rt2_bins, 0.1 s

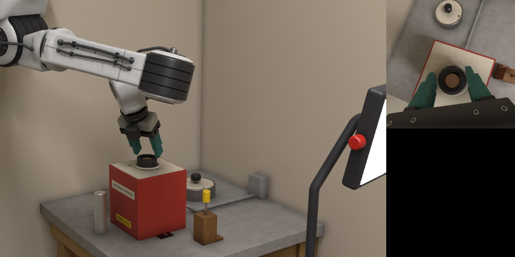R 688 43 217, 43 24 -87, 50 -87 0, 54. Base. Camera -173 -1368 713, 56 79 -26, 82 -58 1

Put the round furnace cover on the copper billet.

0 130 129 134 128 128 128 108 128 128 128
